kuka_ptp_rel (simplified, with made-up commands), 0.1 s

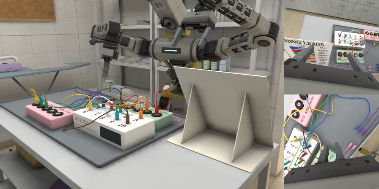R joints 111 29 -97 91 -83 98 113, 486 -139 191, 14 -17 -98, -79 -61 -1, 21. L joints 122 62 -87 99 -85 84 25, 503 283 339, 60 -16 -79, -26 -97 0, 110. Torso joints 373. Base. Camera 1294 659 388, -78 -57 -26, -58 81 -2

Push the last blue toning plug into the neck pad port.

R: PTP_REL {A1 -0.18, A2 5.29, A3 0.80, A4 3.16, A5 2.52, A6 -0.05, A7 3.31}
